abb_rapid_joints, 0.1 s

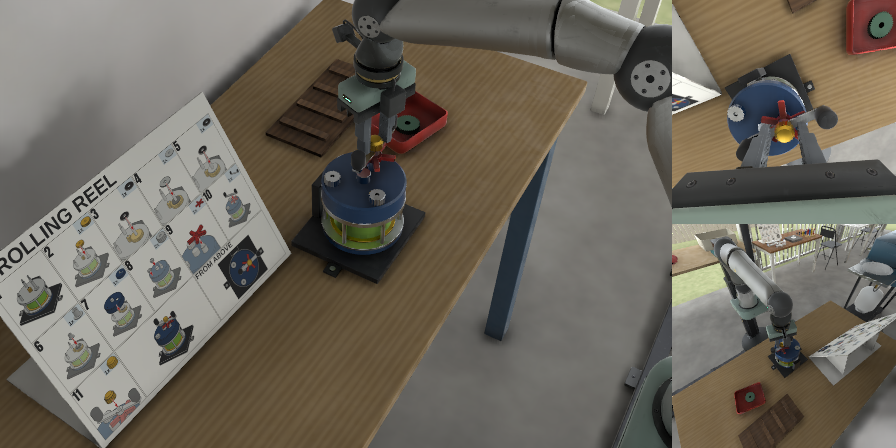R joints 28 36 31 71 -18 77 -157, 631 -97 182, 0 0 -100, -35 -94 0, 33. Torso joints 433. Camera 195 784 1056, 34 -59 -74, -87 -50 1
MoveAbsJ [27.9,36.4,31.2,71.2,-18.3,77.3,-157.1], vmax, fine, tool0;
g_MoveTo 32.6;
Set_torso [432.7];

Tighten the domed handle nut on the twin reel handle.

MoveAbsJ [29.5,37.0,34.3,71.2,-20.3,77.7,-170.8], vmax, fine, tool0;
